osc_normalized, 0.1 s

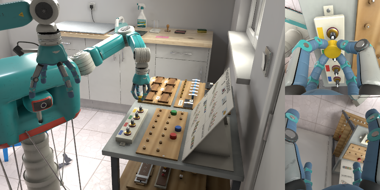R 438 -88 1157, 0 0 -100, 0 100 0, 126, tips 0 -73 123, 72 0 123, 0 72 123, -72 0 123. L 311 422 908, -1 -1 -100, 40 92 -1, 25, tips 0 19 122, 19 0 123, 0 -19 123, -19 0 123. Base. Camera 1072 -431 1450, -60 68 -42, 75 67 2

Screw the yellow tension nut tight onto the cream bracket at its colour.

[0.000, 0.000, 0.000, 0.000, 0.000, 0.000, -1.00, 0.000, 0.000, 0.000, 0.000, 0.000, 0.000, 0.000, 0.000, 0.000, 0.000, 0.000, 0.000, -0.004, -0.004, -0.046, 0.000, 0.000, 0.000, 0.85, 0.000, 0.000, 0.000, 0.000, 0.000, 0.000, 0.000, 0.000, 0.000, 0.000, 0.000, 0.000, 0.000, 0.000, 0.000]
